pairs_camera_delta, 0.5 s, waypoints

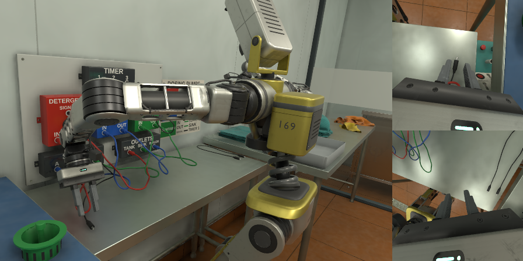R 171 -106 1266, -37 93 1, 14 4 99, 30. L -295 216 740, 27 95 -15, -73 10 -67, 30. Base. Camera 460, 8 -97 -24

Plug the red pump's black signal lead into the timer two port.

R: position x=+0 y=+0 z=+0 | L: position x=-5 y=+34 z=+11 rotation rx=+0.1 ry=+0.5 rz=+0.3 | base forward=+0 left=+0 turn_left=+0.0
